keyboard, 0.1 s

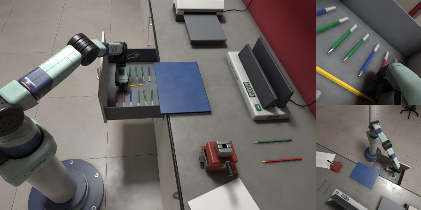R -130 1045 890, 0 100 1, 14 1 -99, 7, tips 18 32 105, 18 64 107, 7 44 74, -10 40 66, -21 39 59. Camera 1044, 6 81 59, 100 -7 0

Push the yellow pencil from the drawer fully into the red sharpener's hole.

> z2 thumb 0 2 1 index 0 -2 0
